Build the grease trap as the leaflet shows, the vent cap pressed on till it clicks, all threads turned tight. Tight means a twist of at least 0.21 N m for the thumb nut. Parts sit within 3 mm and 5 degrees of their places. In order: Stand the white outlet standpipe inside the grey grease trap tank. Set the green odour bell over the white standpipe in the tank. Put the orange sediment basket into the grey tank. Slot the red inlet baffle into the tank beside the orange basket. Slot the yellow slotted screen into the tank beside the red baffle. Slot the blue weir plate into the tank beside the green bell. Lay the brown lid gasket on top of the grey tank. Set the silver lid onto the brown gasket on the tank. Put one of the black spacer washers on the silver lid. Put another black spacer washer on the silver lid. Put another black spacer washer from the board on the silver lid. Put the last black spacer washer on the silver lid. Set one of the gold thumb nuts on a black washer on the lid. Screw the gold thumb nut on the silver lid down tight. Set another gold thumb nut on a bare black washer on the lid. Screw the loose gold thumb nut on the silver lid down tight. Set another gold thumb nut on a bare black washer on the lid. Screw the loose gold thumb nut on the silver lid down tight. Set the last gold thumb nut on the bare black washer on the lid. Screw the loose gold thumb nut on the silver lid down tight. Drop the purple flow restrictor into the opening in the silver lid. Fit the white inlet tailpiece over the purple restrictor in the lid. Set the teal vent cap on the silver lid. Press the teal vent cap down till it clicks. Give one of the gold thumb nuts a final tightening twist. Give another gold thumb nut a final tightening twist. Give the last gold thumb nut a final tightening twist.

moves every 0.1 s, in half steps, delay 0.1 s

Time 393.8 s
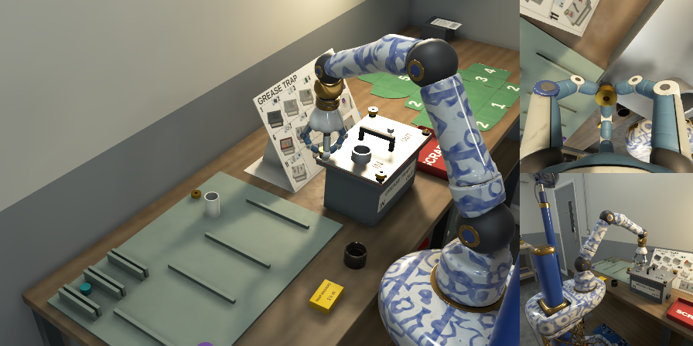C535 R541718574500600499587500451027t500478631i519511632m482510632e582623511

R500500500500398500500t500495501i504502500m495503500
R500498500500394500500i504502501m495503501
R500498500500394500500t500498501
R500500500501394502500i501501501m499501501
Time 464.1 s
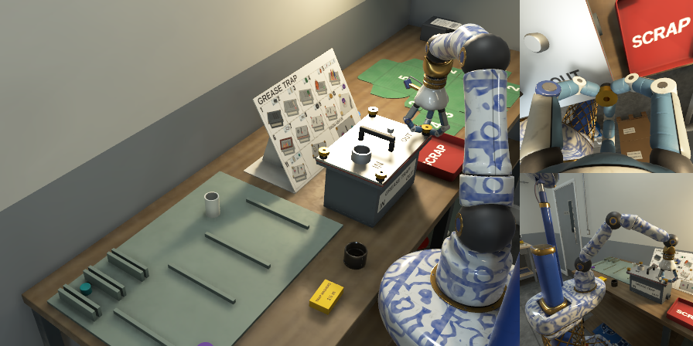C535 R615719601501600499600499497022t500481630i518503630m487514630e612627526

R500498500502610499500t500509495i483502491m508483491
R500500500500500500500m507481491
Ri482504491m506480491
Rm507480490
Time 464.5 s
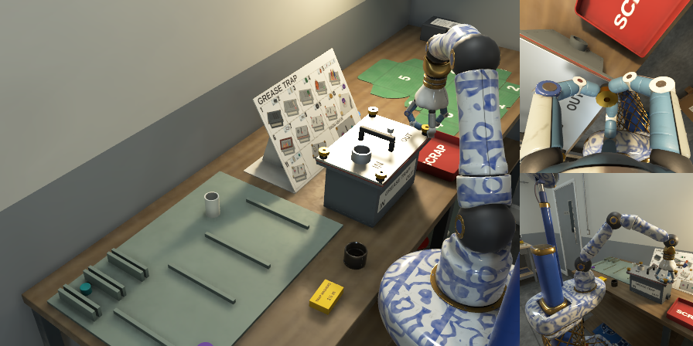C535 R615719601501600499585499448021t500482630i518502629m487515630e608627526

hold
Ri484502491
hold
R498500497500510500500i484503491m510481489
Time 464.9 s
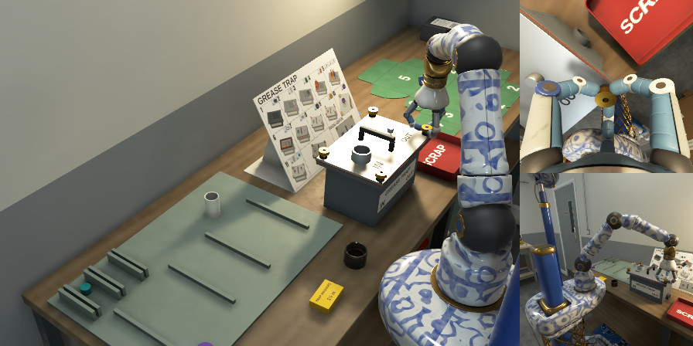C535 R615719602501600499590499457021t500481630i517504629m485513631e609627526

R498500497500522500500
R498500497500530500500
R498500497502534499500i483504491m509480488
R498500497502536499500
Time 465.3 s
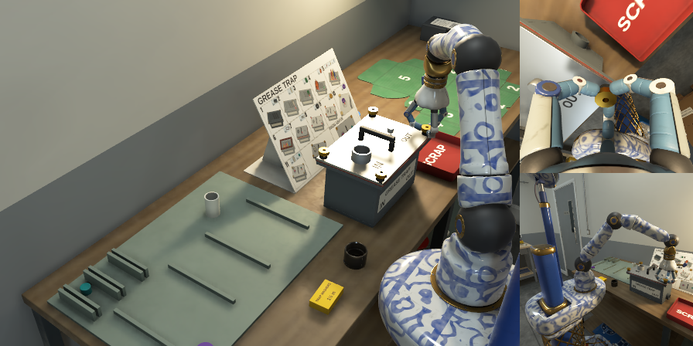C535 R615719602500600498584499446021t500481630i517504629m485513631e608627527

R498500497500536500500i482506491m508479488
R498500497500526500500
hold
R499500498500508500500i481508491m508477488
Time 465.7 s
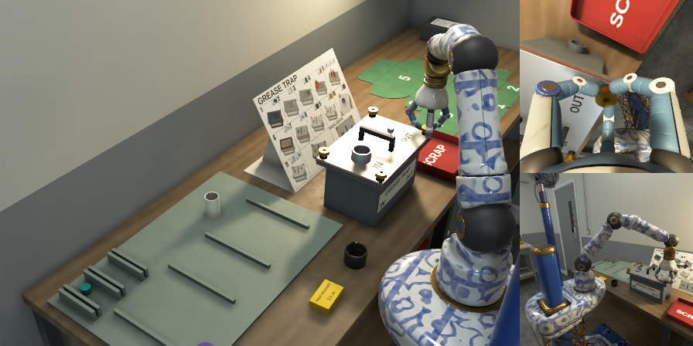C535 R615719602500600499571499430022t500481630i518503629m485514631e607627526

hold
Ri482508491m509479488
R499500498502504499500t500504498i491504497m505489495
Rt500499500i499500500m501500500
